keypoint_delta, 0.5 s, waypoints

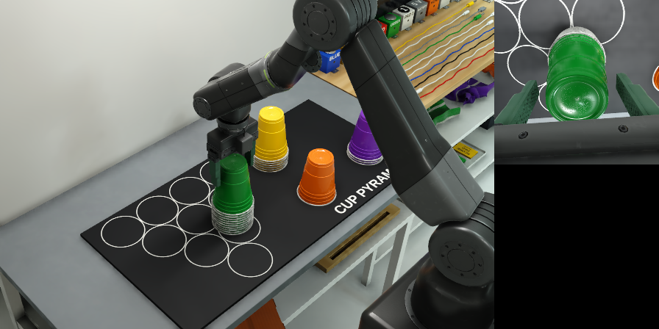R -10 976 1125, 1 100 -1, 71 0 70, 92. Base. Camera 1143, 1 65 76, 100 -2 0

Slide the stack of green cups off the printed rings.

R500537500505501507494500496
